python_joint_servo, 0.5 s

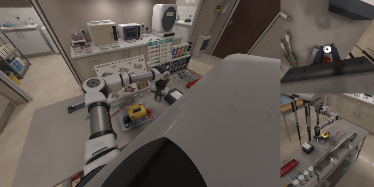R joints 14 98 93 97 83 86 -39, 482 -469 79, 0 1 -100, -95 -32 0, 24. Torso joints 646. Base. Camera 230 -57 592, 53 -49 -69, -68 -73 0
arm.servo_j([0.249, 1.703, 1.622, 1.694, 1.443, 1.508, -0.686])
arm.gripper.move(0.024)
torso.move(0.646)
base.move(0.000, 0.000, 0.000)

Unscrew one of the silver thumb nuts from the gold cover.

arm.servo_j([0.256, 1.602, 1.690, 1.694, 1.556, 1.452, -0.076])
arm.gripper.move(0.018)
